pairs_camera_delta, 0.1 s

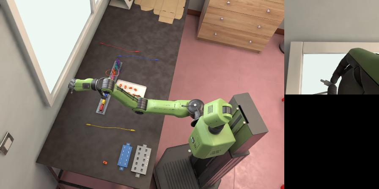R -397 -69 1582, -68 -31 66, -73 23 -65, 0, tips 17 38 106, 18 56 108, 6 45 63, -10 43 55. Base. Camera 1669, 7 -53 -84

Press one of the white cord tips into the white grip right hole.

position x=+0 y=+0 z=+0 grip=+1 thumb thumb_x=+1 thumb_y=+7 thumb_z=-3 index index_x=+1 index_y=-6 index_z=-4 middle middle_x=+0 middle_y=+0 middle_z=+0 ring ring_x=+0 ring_y=+0 ring_z=+0 | base forward=+0 left=+0 turn_left=+0.1
